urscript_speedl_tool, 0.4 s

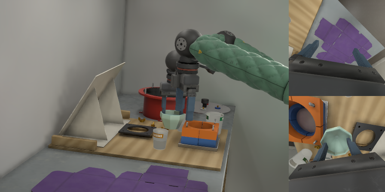R 143 456 1885, 0 100 0, -99 0 -16, 61. L 143 342 1427, 0 100 0, 19 0 -98, 110. Base. Camera 576, 1 21 98, 100 -7 0

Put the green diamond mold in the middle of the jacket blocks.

speedl(in_tool([0.094, -0.118, -0.160, 0.00, 0.00, -0.02]), a=5) # right
rq_move(107) # right
speedl(in_tool([0.001, 0.001, -0.001, 0.00, 0.00, 0.00]), a=5) # left
rq_move(0) # left
set_base([0.000, 0.000, 0.000])
